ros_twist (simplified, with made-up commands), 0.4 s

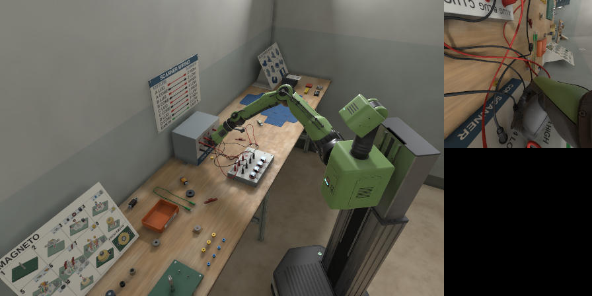R 562 -573 101, 55 -57 -61, 56 79 -24, 0, tips 18 35 107, 19 56 108, 6 45 63, -10 44 56. Base. Camera 645 751 1059, -9 -79 -61, -99 12 -1

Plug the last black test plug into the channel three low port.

twist: {linear: {x: 0.002, y: -0.002, z: -0.004}, angular: {x: 0.04, y: 0.01, z: -0.04}}
gripper: {position: 0.010}
thumb: {thumb_x: -0.005, thumb_y: -0.059, thumb_z: 0.024}
index: {index_x: -0.011, index_y: 0.063, index_z: 0.023}
middle: {middle_x: 0.000, middle_y: -0.003, middle_z: 0.028}
ring: {ring_x: 0.000, ring_y: -0.008, ring_z: 0.021}
cmd_vel: {linear: {x: 0.000, y: 0.000}, angular: {z: 0.002}}
